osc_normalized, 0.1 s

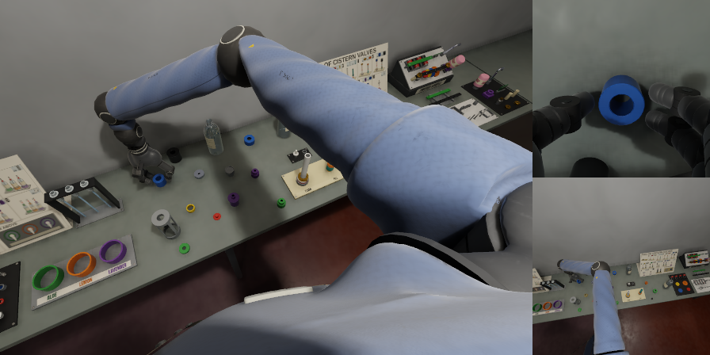R 796 179 37, 0 0 -100, 35 94 0, 53, tips 0 -39 177, 15 37 178, -15 37 178. Base. Head -21 57. Camera 125 -26 890, 51 -19 -84, -36 -93 0

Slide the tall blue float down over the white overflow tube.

[-0.002, 0.001, -0.005, 0.000, 0.000, 0.000, 0.31, 0.000, 0.000, 0.000, 0.000, 0.000, 0.000, 0.000, 0.000, 0.000, 0.000, 0.000, 0.000, 0.000, 0.000]
